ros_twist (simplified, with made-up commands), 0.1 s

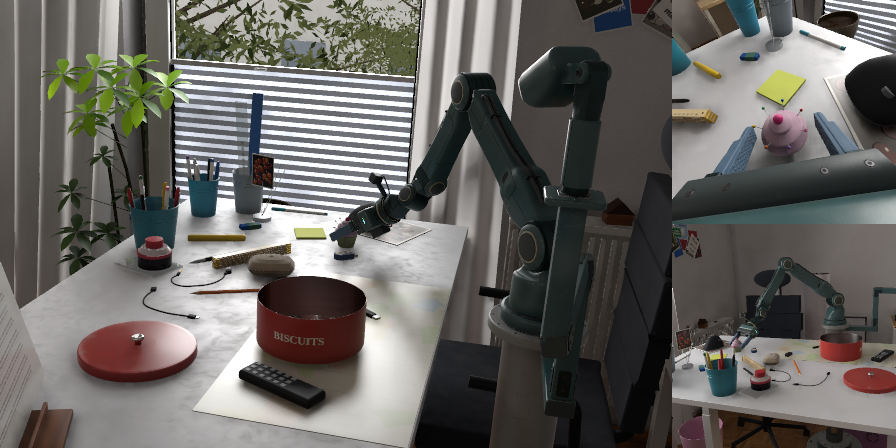R 440 -442 36, 74 -35 -57, -43 -90 0, 81. Camera 109 1374 658, 18 -93 -31, -98 -21 5

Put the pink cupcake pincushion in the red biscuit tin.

twist: {linear: {x: 0.000, y: 0.000, z: 0.000}, angular: {x: 0.00, y: 0.00, z: 0.00}}
gripper: {position: 0.056}
